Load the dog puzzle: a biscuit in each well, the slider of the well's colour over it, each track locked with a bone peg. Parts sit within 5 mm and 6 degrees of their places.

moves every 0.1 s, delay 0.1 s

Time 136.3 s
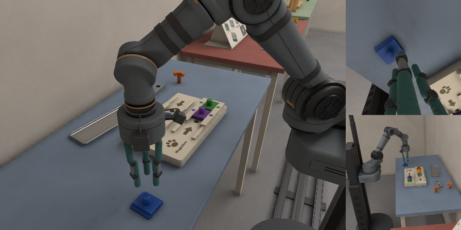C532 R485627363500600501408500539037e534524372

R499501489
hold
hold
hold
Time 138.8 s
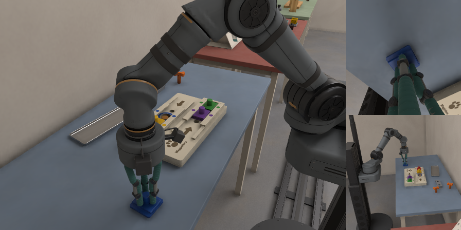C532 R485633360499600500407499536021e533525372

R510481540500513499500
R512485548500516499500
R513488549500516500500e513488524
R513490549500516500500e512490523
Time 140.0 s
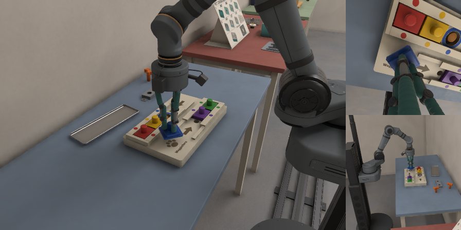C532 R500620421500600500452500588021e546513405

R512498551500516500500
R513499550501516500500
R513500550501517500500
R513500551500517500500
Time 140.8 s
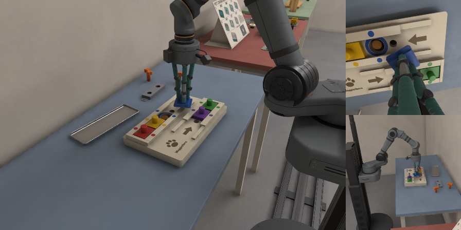C532 R511620465500600499501501600021e548516432

R512506549500516500500
R511507544500515500500e500514530
R509507537501512500500
R506506525501508500500
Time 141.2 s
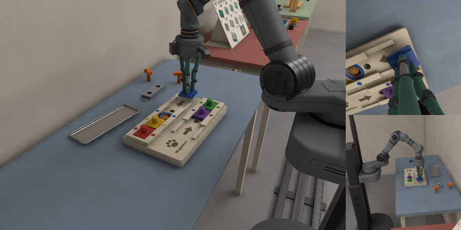C532 R516622485500600499524501597021e548522446

R504504516501505500500
R502502508
hold
hold
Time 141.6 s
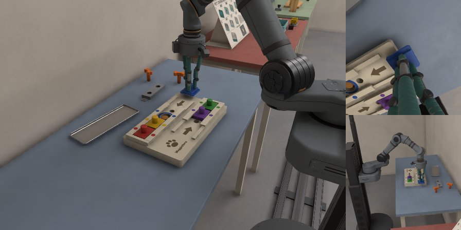C532 R518624491500600500530500595021e548523449

hold
hold
hold
R499499499
hold
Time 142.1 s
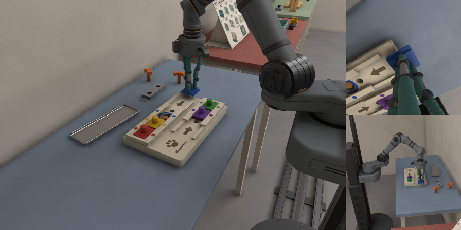C532 R518624491500600500530500595021e548523448

hold
hold
R498507496500501500500
R496513492
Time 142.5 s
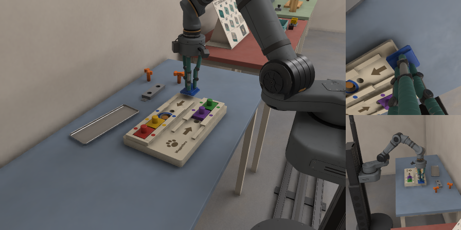C532 R517625490500600500530501595021e547524448

R492510486
R489503480
R485500473
R481500467500500500510
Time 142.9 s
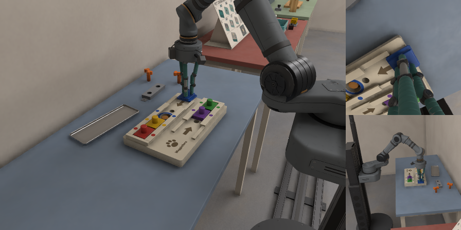C532 R513627482500600500531500595021e545523443

R477500461500500500505
R474500457
R473500455
R474500457
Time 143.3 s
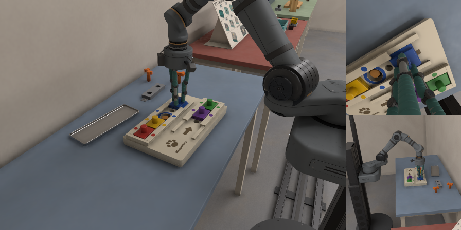C532 R502628464500600500531500595026e540522431

R479500464
R483500471
R488500481
R493500489
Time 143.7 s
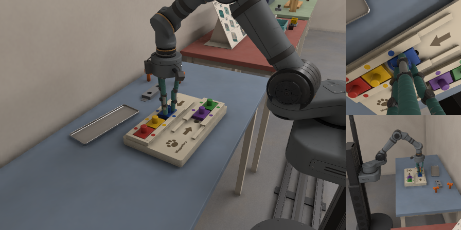C532 R494628451500600500531500595026e536523424

R497500495
hold
hold
hold
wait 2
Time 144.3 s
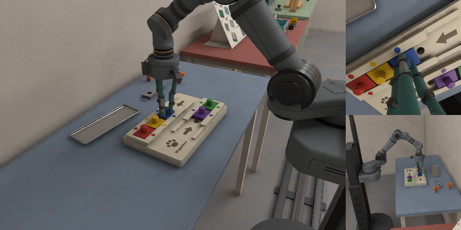C532 R494628450500600500531500595026e536523423

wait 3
R501500501500500500508
hold
R500500500
hold
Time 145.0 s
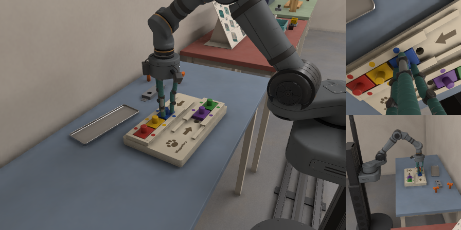C532 R494628450500600500531500595034e536523423

R499494501
R499483503501500500500
R497478514503501501500
R492481532506503503500
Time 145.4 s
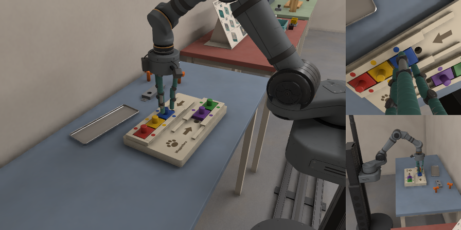C532 R493622452499600502531499595034e538521423

R488487547508504505497
R487492552509504505500
R487495553510504505500e496511515
R487497552510504506500
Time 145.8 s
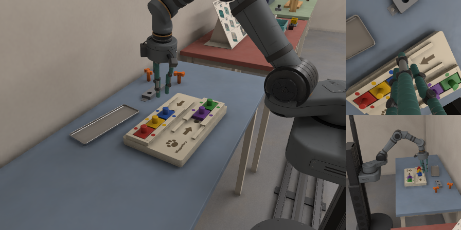C532 R488617474493599515537489592031e537523430

R486499552510505506500
R487499554510505506500
R486500553510504507500
R486500552510504507500
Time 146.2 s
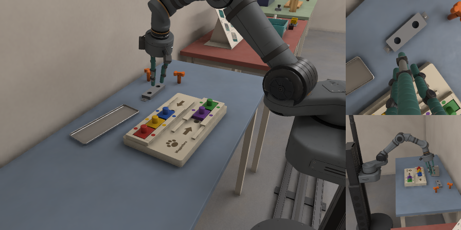C532 R482617497486595529545480587031e535529439

R486501552510504507500
R486502553510504507500
R487502553510504508500
R486502552510503508500
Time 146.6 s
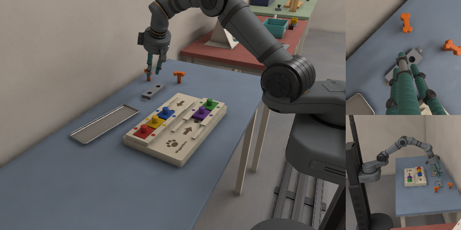C532 R476618519479588542553473581031e532537448

R486503550509503507500
R488504546508503507500
R490504536507502506500
R493502523505501504500
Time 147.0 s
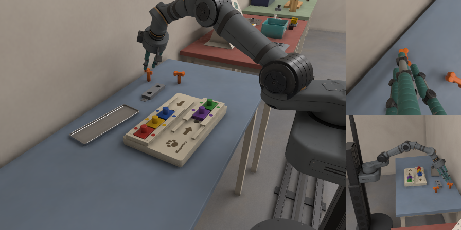C532 R472619539474581553559470575031e531546458

R495501512503500503500
hold
R500500501
hold
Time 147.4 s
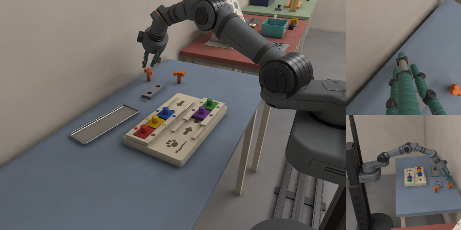C532 R471619542472579555560470574031e531548460

hold
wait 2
R499500500
hold
hold
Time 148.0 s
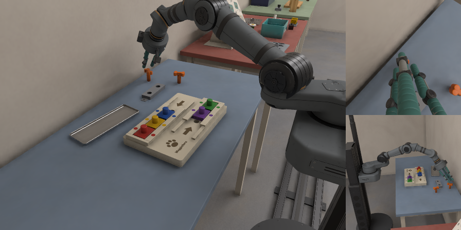C532 R470619542472579555560469574031e531548459

hold
R500507500
R500514500
R500516501
R500514500
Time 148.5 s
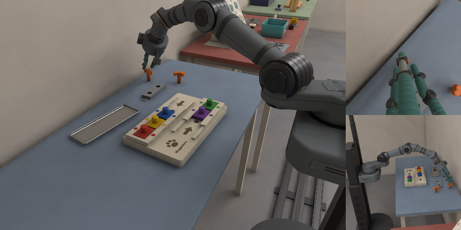C532 R470623542472579555560470574031e530551460

R500510500
R500506500
hold
hold
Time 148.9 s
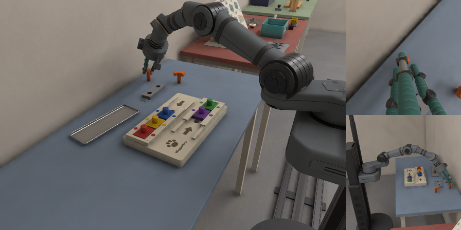C532 R470627542472579555559469574031e530552460

R501500500500500500482
hold
R500500500
hold
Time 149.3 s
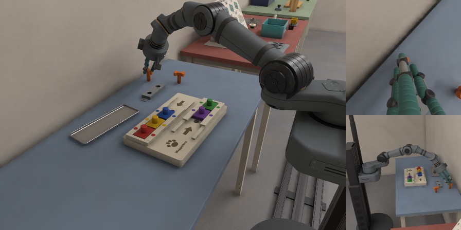C532 R471627542472579555559469574023e530552460

hold
hold
R500500500
R500500500500500500494
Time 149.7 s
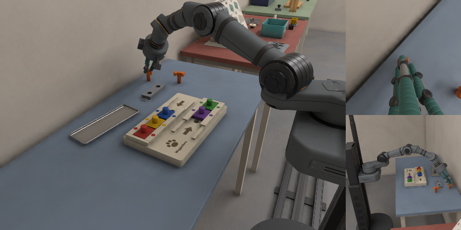C532 R470627542472579555559469574017e530552460

R500498499
R501491496500499500500
R503482491500498500500
R508477477499495499500
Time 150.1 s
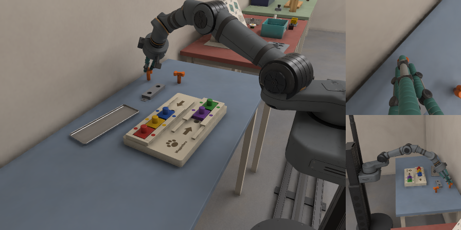C532 R471624541471579555559469575017e530551459

R512478464499493499500
R515481456499492499500e517465466
R516485453498491499500
R516489453498491498500
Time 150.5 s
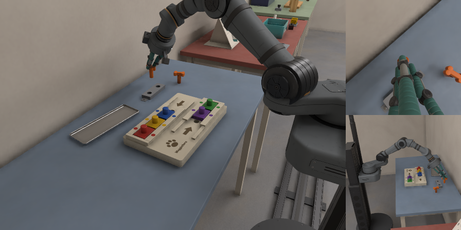C532 R476615525466579551550470581017e536537449

R517492453498491498500
R517494452499491499500
R516494452499490500500
R516496451499490500500
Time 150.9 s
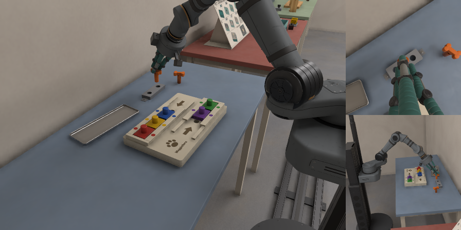C532 R484611502459579545537469588017e547520432

R516499452499490499500
R516501452499490499500e518491467
R516502451499490500500
R517504451500490501500
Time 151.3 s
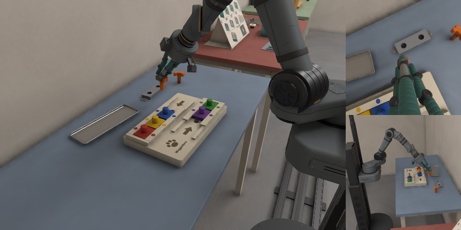C532 R491611482453580538524470592017e555516418

R517507453501491501500
R515510459500492500500
R513511466500493500500
R509510476500495500500
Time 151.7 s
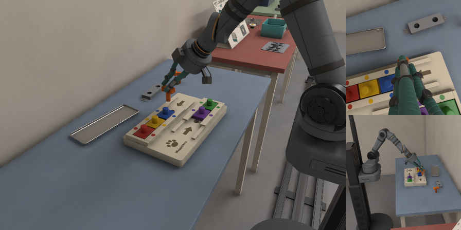C532 R498614464447579532513470594017e565518405

R506506486
R502503494500499499500
hold
hold
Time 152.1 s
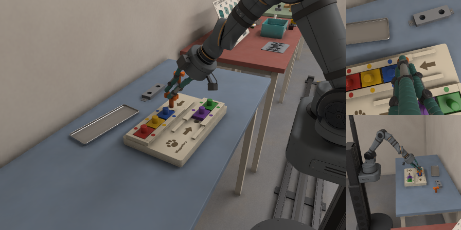C532 R499616460447579532510469595017e567519403

hold
hold
R500500500
R501502500
R502506501499501500500
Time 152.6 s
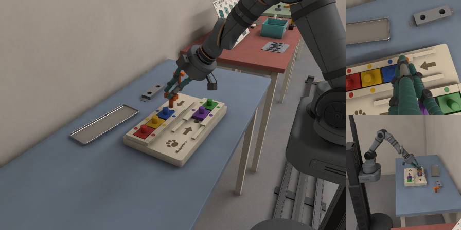C532 R499616460447579531510469595017e567519403

R502509502
R501510501
R501511500
R500512499
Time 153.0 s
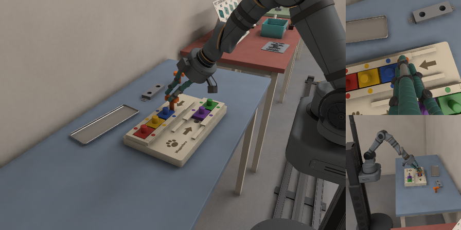C532 R500620461447579531511470595017e567522405

R499512500
R499509500
R500505500
R500502500
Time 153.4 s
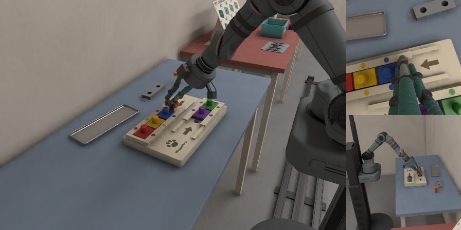C532 R500624461447579531511470595017e567526406

hold
hold
hold
hold
R501501500
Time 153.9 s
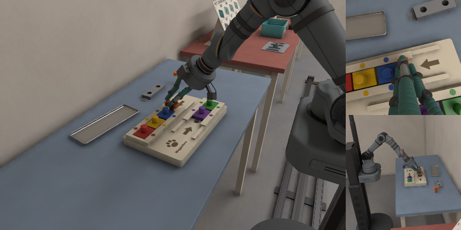C532 R500624461447579531511470595017e568526406

hold
hold
hold
R500501500500500500512
hold
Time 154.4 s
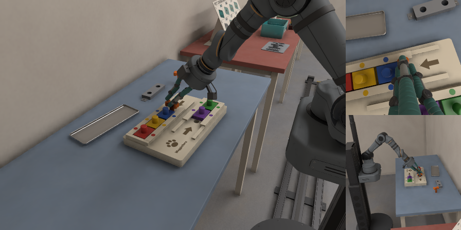C532 R500624461447579531511470595017e568526406

hold
hold
R500498500
R500489500
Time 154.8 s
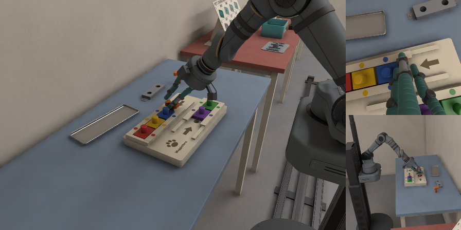C532 R500625461447579531511470595029e568526406

R500480502
R500480516499499497500
R501485530498497494507
R502492543497495492500e481491535
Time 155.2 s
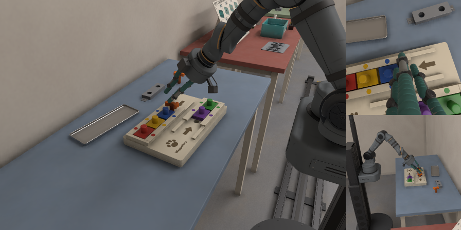C532 R500617465449580531509470595029e564518409

R503497549497494491500
R505500551497495491500
R504502552497495491500
R504504553497494491500
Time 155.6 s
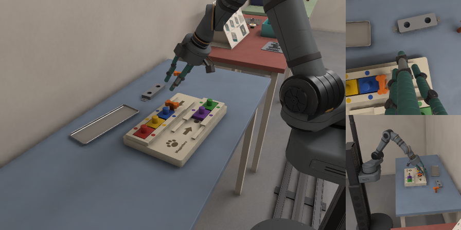C532 R501616485458588523498474597036e556520429

R504504552497494491500
R505505551497494492500
R504506551497494492500
R503506551497494492500
